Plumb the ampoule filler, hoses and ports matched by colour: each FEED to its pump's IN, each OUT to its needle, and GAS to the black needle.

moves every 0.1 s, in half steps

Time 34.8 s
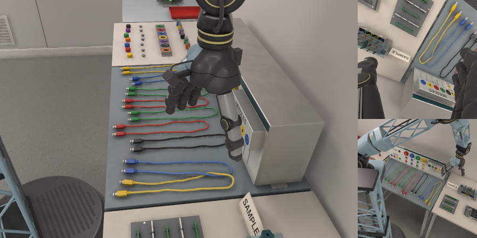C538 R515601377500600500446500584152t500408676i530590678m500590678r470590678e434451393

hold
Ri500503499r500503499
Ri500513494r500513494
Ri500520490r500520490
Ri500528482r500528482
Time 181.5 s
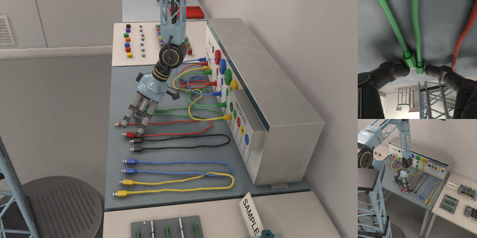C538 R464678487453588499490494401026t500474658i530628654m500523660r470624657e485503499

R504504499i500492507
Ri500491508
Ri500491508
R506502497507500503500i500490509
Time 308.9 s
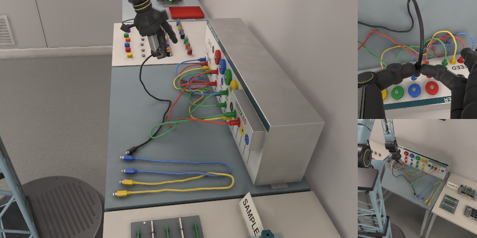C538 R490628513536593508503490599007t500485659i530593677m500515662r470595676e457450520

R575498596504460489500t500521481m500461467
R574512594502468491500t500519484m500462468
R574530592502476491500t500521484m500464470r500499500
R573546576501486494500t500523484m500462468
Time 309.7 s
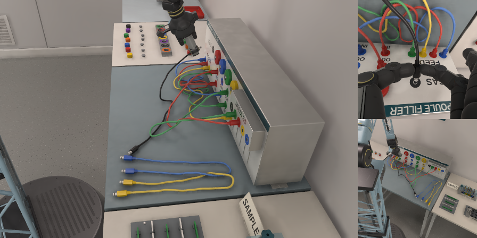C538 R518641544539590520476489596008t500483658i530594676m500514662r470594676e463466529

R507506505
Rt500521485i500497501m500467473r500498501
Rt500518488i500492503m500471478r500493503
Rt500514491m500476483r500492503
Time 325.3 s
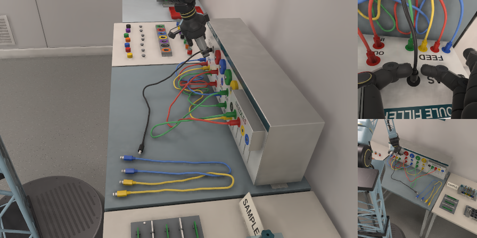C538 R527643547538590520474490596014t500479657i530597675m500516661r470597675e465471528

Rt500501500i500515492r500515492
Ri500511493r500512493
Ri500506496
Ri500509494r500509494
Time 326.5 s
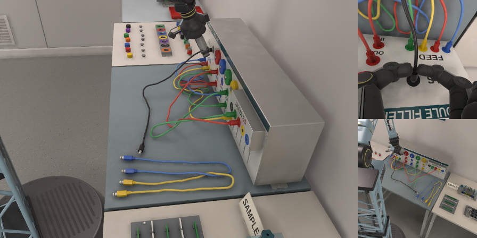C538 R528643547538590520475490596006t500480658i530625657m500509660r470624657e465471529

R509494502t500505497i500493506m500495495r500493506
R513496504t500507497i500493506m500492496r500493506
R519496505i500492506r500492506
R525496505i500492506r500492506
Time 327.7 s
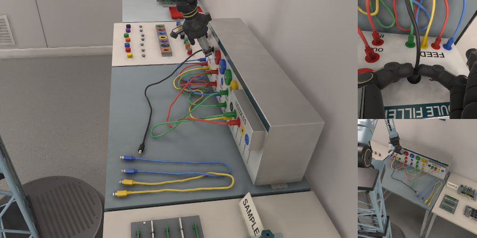C538 R530643547539590520475490596005t500481658i530600675m500510660r470599675e465471528

hold
R494500499
hold
hold
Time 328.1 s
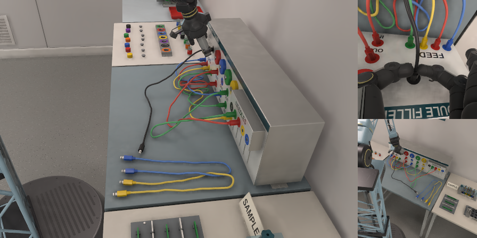C538 R529643548538590520475490596004t500481658i530599675m500509660r470599675e465471528

R500500500
hold
R498498500
hold
R500500500
hold
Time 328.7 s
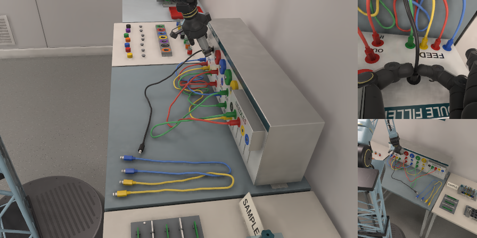C538 R529643547538590520475490596004t500481658i530599675m500509660r470599675e465471528

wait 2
Rr500501499
R496498501t500502498i500507495m500498497r500508495
Rt500497500i500514491m500508500r500518488
R496498499t500493501i500522485m500514500r500520486
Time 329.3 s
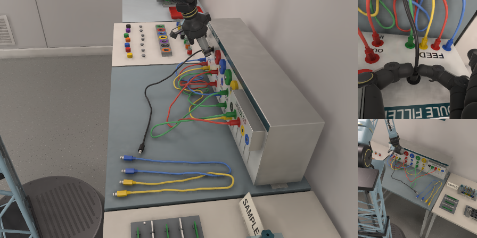C538 R529643548538590520475490596006t500481658i530605671m500510659r470606671e465471528

R496498499t500493501i500518487m500514501r500516489
Rt500495500i500513490r500511491
R500500500m500503500
hold
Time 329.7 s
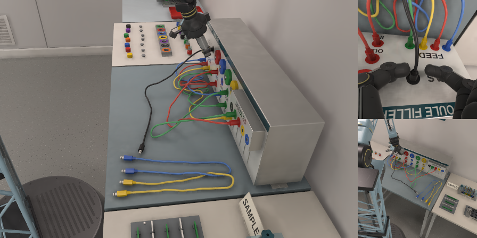C538 R529643548538590520475490596025t500475658i530624657m500524660r470623658e465471529

hold
hold
R498496498
R493482495
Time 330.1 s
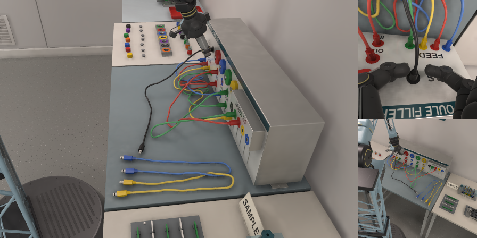C538 R528642547538590520475490596026t500474658i530625657m500523660r470624657e465470529

R482466489
R461448477500506502500
R444440460501514506500
R431450438500528510500
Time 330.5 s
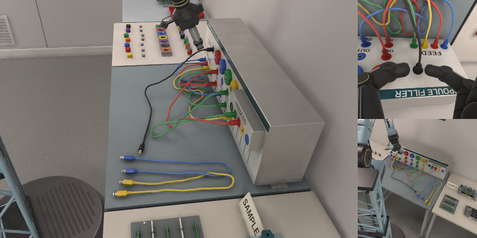C538 R519631540538591517482489598026t500474658i530625657m500523660r470624657e460459527

R427466416499542516500
R435484400499554518500
R445496390497564517500
R448506386495570517500
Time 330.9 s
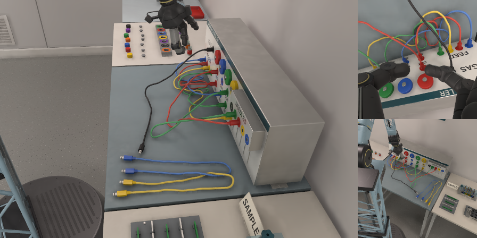C538 R505628518530595502526490596026t500474658i530625657m500523660r470624657e456450522

R450506387494574513500
R454506385492576510500
R454506385489578506500
R454508385486578503500
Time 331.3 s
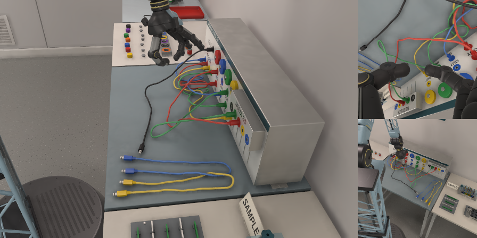C538 R494629492520596482575497566026t500474658i530625657m500523660r470624657e456450523

R454512386486574499500
R455524388485568495500
R458542394484562493500
R463568409484554493500
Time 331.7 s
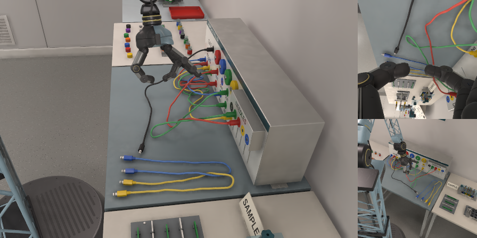C538 R484636469510593465597498523026t500474658i530625657m500523660r470624657e459460529

R470588424486544492500
R477596441489526494500
R483594454493510497500
R486576470
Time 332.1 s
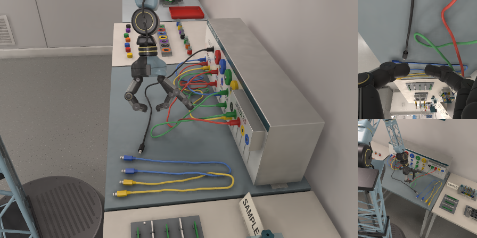C538 R480656457506590458600496506026t500474658i530625657m500523660r470624657e469484531

R490552479
R496526491
R498508498
hold
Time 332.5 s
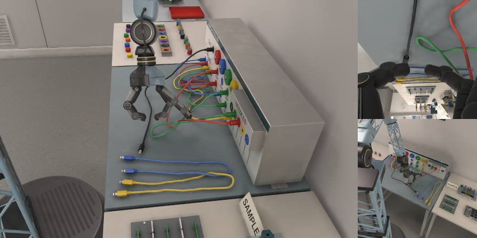C538 R479661455507590458600496506026t500474658i530625657m500523660r470624657e472492529

hold
R495512485500506500500
R488528470500512500500
R482542459500518500500
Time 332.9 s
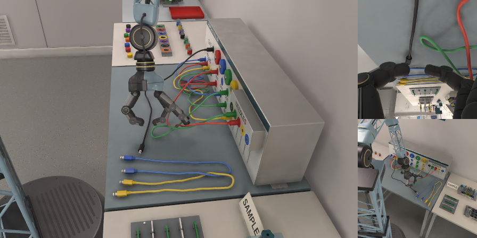C538 R477665451504590457600496500026t500474658i530625657m500523660r470625657e474495526

R481550453500524500500
R481552453498524500500
R482550457498518500500
R487542472500510500500
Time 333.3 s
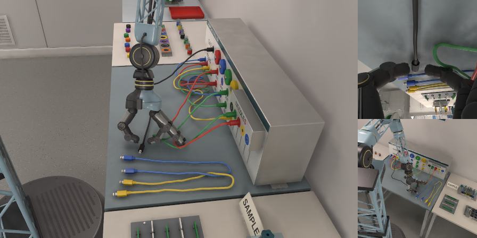C538 R473676441498590456599495485026t500474658i530625657m500523660r470630652e480506518

R492532487r500495505
R495518495r500492508
Rr500490510
Rr500488512
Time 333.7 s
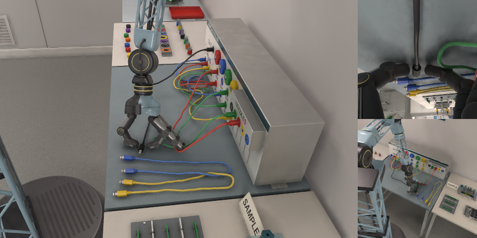C538 R473678440498590456599494485025t500475657i530625656m500523660r470631650e481510516

Rr500487513
Rt500500501i500499500r500487512
R496504501r500487512
Ri500499500m500499500r500489510
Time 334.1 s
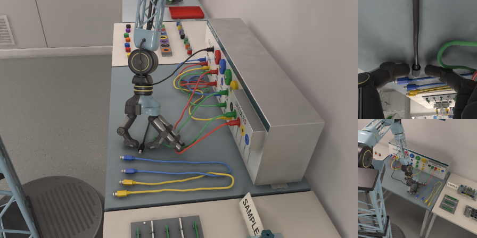C538 R473678440499590456599494485025t500474657i530624657m500523660r470626656e481510516

Rt500504501m500496500r500496503
R496504501505500503500m500495500r500498502
R496504501t500504500i500501500m500495500r500498502
Rt500504500m500495500r500498502
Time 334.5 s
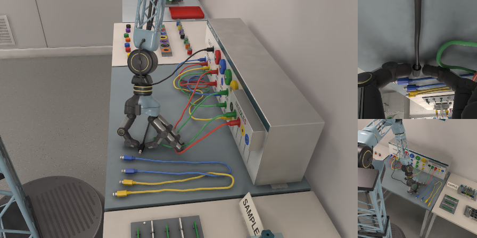C538 R473678440499590457599495485017t500478657i530626656m500518660r470628654e481509514

Rm500495500
Rt500503501m500495500
Rt500499500m500498499
R498504500t500509495i500496503m500483490r500494506
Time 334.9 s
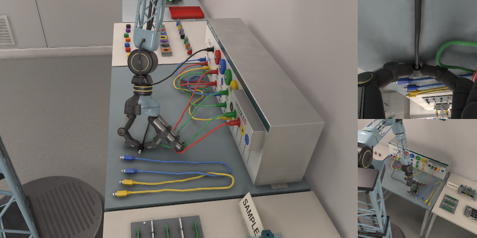C538 R473678440498590457599495485012t500480658i530626656m500515660r470628654e482509514

R498500500t500518489i500493506m500471479r500491509
R496494501t500523485i500492507m500465473r500489510
R496486501t500523485i500493506r500490509
R496478501t500523485i500492506m500465473r500491508
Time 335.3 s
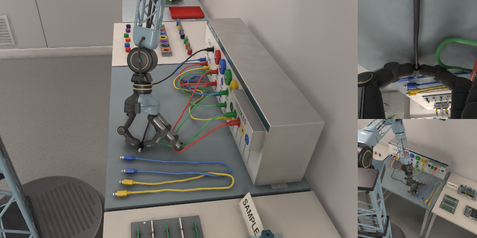C538 R473676440499590457599495485009t500481657i530619662m500514660r470625657e481508514

R498480500t500524484i500492506m500464472r500491508
Ri500492506r500491507
Rt500524484i500492505r500491507
R498500500t500525484i500492505m500463471r500491507
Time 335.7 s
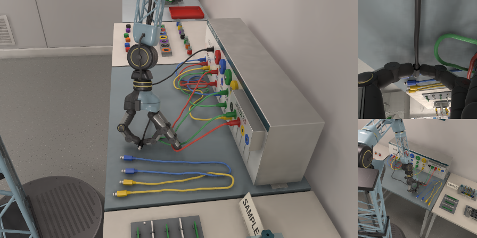C538 R473674440498590457599495485009t500482658i530610668m500514660r470621660e481505514

Ri500492505r500492506
Ri500492505
R498492498t500525483i500492505m500462470
R497472496
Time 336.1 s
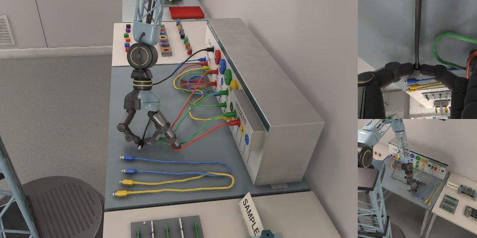C538 R473673440499590457599495486009t500482658i530604672m500514661r470619661e481504514

R495444495i500494503m500462469r500492506
R496412489r500492506
R497390486501490504500r500492505
R499382484501460508500i500496501r500492505
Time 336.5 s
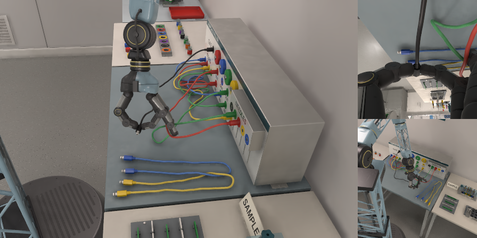C538 R472653438500591458600497493009t500482658i530599675m500514661r470609669e478487512

R506388487502432512500i500496501r500492505
R519404492499418516500i500496501r500492505e467404486
R534424498495412515500r500492505e468432504
R552444505492410514500
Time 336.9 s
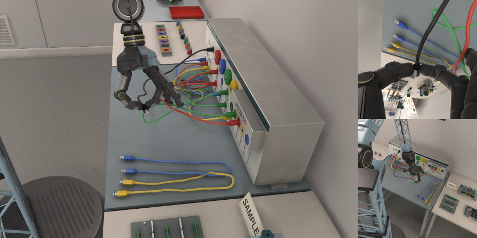C538 R478634436516591462584508553009t500482658i530594676m500514661r470600674e472466508

R563460509488410512500
R569476509482412512500
R574486513478414510500
R578492516475414509500
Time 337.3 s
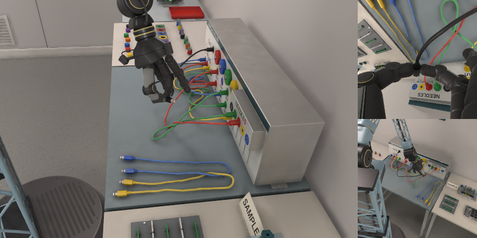C538 R494629439532589466531524592009t500482658i530594676m500514661r470598676e468466519

R585498517473414507500
R595512517468416504500
R599528516472432501500
R594548515484462499500
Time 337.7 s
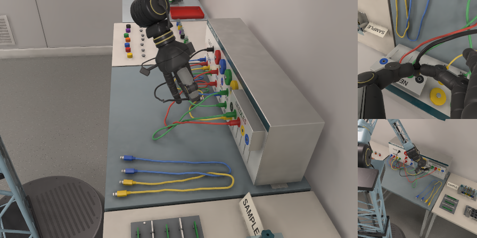C538 R515632443546584471478542588009t500482658i530594676m500514661r470598676e466484535

R577558508494488499500
R551552503
R529536503
R511516502
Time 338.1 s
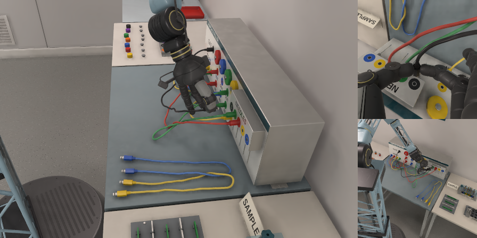C538 R525642444546584471476544587009t500482658i530594676m500514661r470598676e470495535

Rt500524483m500462470
Rt500521486i500497502m500466475r500498500
Rt500518489i500494503m500470480r500496502
R507500503t500515491i500493503m500475484r500495502
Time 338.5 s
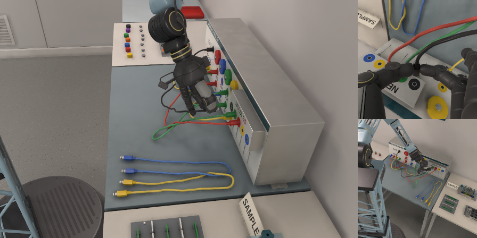C538 R525642444547583471477544587009t500482659i530591678m500514661r470596676e470496535

R522496508502500498500t500513492i500497501m500479487r500495502
R534496510i500501499r500499500
R536498507500500498500i500504498r500500499
R532498506
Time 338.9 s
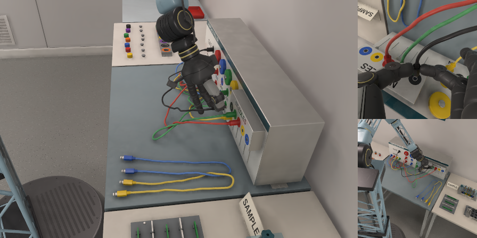C538 R532642445548583471477544587009t500482659i530591677m500514661r470593677e470495534

R521498502i500504499r500501499
R514498501
R513500502
R511500504
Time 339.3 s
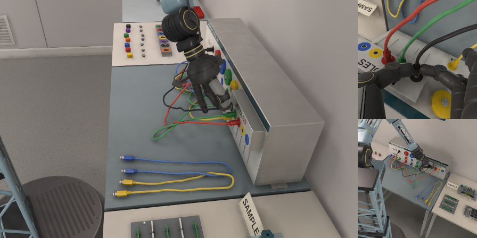C538 R535642446548583471477544587009t500482659i530594677m500514661r470593676e471495532

R509500502
R513500504t500515491i500501500m500476485r500501500
R517500505t500518489m500472481
R517498505t500520488m500469478
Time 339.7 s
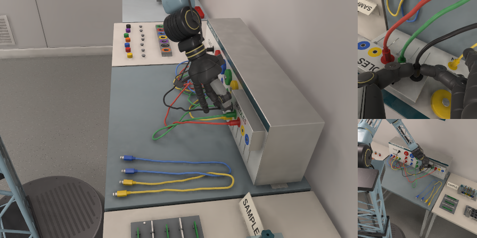C538 R536642446548583471477544587009t500482658i530595676m500514661r470594676e471494532

R515498503t500522486m500466474
R513498504t500524484m500463471
Rt500525483m500461469
hold
R511498504t500516490m500474483
R509500502t500503499m500494498
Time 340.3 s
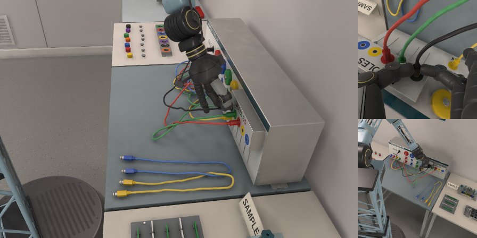C538 R536642446548583471477544587009t500482658i530595677m500514661r470594676e471494531

R505500503t500499500m500499500
R503500504m500501500
R496500501t500499500
R486500499t500499499m500501499
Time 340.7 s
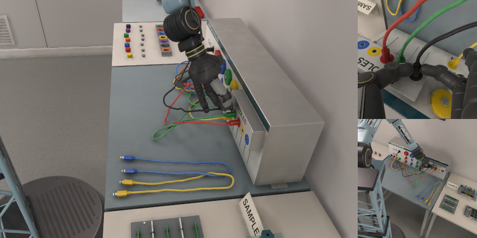C538 R536642446548583471477544587012t500481659i530595677m500516662r470594676e471495532

R477502498t500497499m500502499
R480510500501498504500t500496499m500503499
R488514500499498506500t500499500i500511494r500511494
R496508499t500501500i500517491m500501499r500519490
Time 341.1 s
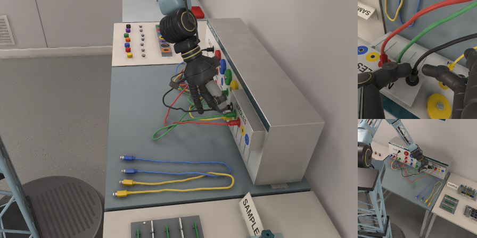C538 R532644446546584471475543587017t500478658i530600674m500518661r470599674e471495532

Rt500502500i500521487r500520488
Rt500502500i500518487m500499500r500518488
Ri500511491m500499500r500512490
Rt500503500i500510491m500497500r500510492
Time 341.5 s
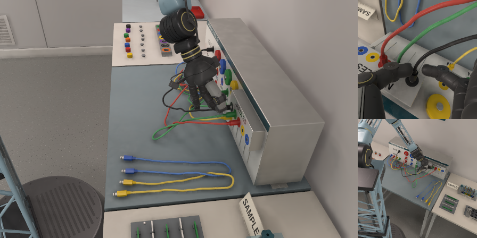C538 R532644446546584471475543587014t500480658i530618663m500518660r470620660e471495532

R502500498t500505500m500495500
R502498498m500495500
R502498498t500504500m500495500
R502498500t500504500m500495500
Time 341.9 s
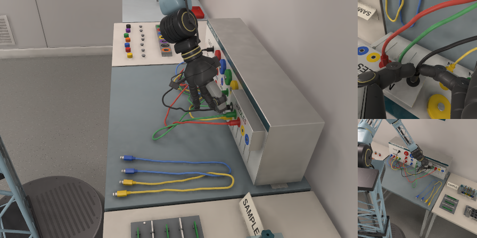C538 R532643446546584471475543587005t500485658i530619662m500513661r470625657e471495532

R503496504t500504500m500499500
R505496505t500501499i500505496m500496498r500499501
R511496506t500503498i500502498m500492496r500496503
R516498507t500504497i500497502m500490495r500492507
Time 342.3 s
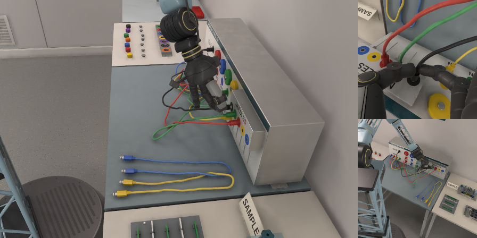C538 R533643446546584471476544587003t500485658i530620662m500512660r470622659e471494532

R522498510i500493506r500492506
R529498513i500493505r500492506
R536498516i500496503r500492506
R540500517i500496502r500492505
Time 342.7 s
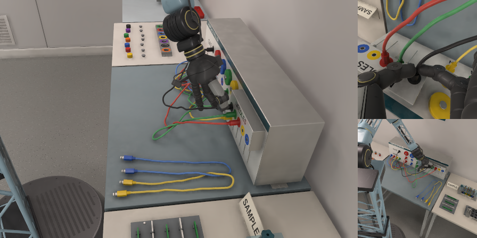C538 R534643446545584470476544587002t500486657i530611668m500511660r470613666e471494531

R536500516i500495503r500492505
R532500516r500492505
R518500511i500494504r500492505
R507500507i500494503r500492505
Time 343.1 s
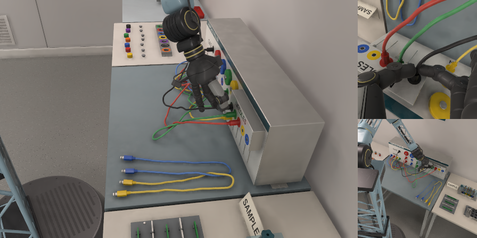C538 R534643446546584471476544587002t500485657i530605672m500511660r470603673e471494531

R500500502
R498500502
Ri500496502
R500500502i500495502
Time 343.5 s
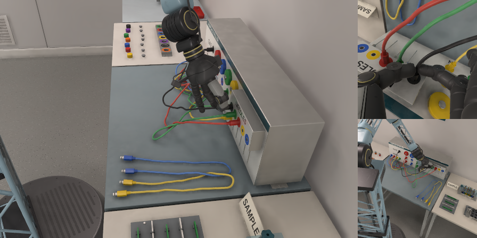C538 R534643446546584471475543587003t500485658i530600674m500511660r470599675e471494532

hold
Ri500496501m500493496
Rt500503498i500499500m500494496r500501499
Rt500499499i500511495m500500498r500510494
